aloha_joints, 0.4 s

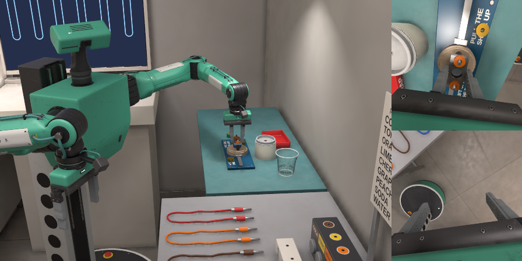R joints 12 109 1 106 112 -97 15, 424 -549 255, 0 0 -100, 0 -100 0, 110. L joints 99 67 -100 112 92 -87 -22, 525 368 72, 0 0 -100, -91 -41 0, 31. Torso joints 566. Base. Camera 1022 -1252 812, -36 85 -38, 92 38 -2
[1.728, 1.171, -1.748, 1.950, 1.609, -1.517, -0.376, 0.28, 0.204, 1.904, 0.025, 1.844, 1.953, -1.701, 0.269, 1.00, 0.566, 0.000, 0.000, 0.000]

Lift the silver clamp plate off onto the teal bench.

[1.803, 1.177, -1.751, 1.962, 1.659, -1.567, -0.371, 0.00, 0.205, 1.904, 0.025, 1.844, 1.953, -1.701, 0.270, 1.00, 0.567, 0.000, 0.000, 0.000]
